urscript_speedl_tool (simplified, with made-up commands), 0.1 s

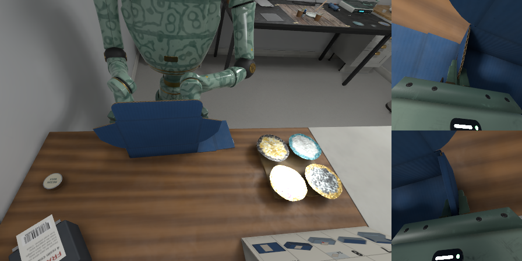R -203 573 381, 5 89 -46, -99 0 -11, 10. L 40 574 408, 12 88 -46, -97 1 -24, 2. Base. Camera 1395, 7 79 61, 100 -8 0

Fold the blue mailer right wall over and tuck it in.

right: speedl(in_tool([0.000, 0.000, 0.000, 0.00, 0.00, 0.00]), a=5)
right: rq_move(236)
left: speedl(in_tool([0.000, 0.000, 0.000, 0.00, 0.00, 0.00]), a=5)
left: rq_move(255)
set_base([0.000, 0.000, 0.00])
